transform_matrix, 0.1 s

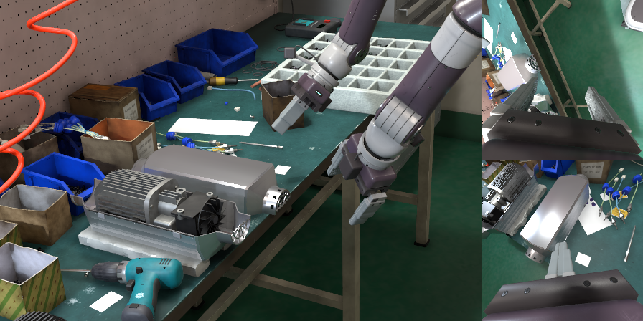R 444 -474 121, 72 1 -69, -11 -99 -13, 0. L 424 -147 120, 18 -53 -83, -7 84 -54, 94. Camera 883 984 793, -21 -87 -44, -96 26 -6
right matrix: 0.684 -0.115 0.721 0.444 -0.172 -0.985 0.006 -0.474 0.709 -0.128 -0.693 0.121; gripper: 0.000
left matrix: -0.981 -0.066 0.183 0.424 -0.154 0.836 -0.526 -0.147 -0.118 -0.545 -0.830 0.120; gripper: 0.094

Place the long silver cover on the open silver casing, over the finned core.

right matrix: 0.637 -0.107 0.763 0.452 -0.152 -0.988 -0.013 -0.478 0.756 -0.108 -0.646 0.111
left matrix: -0.975 0.083 0.208 0.430 -0.033 0.867 -0.497 -0.174 -0.222 -0.491 -0.842 0.110
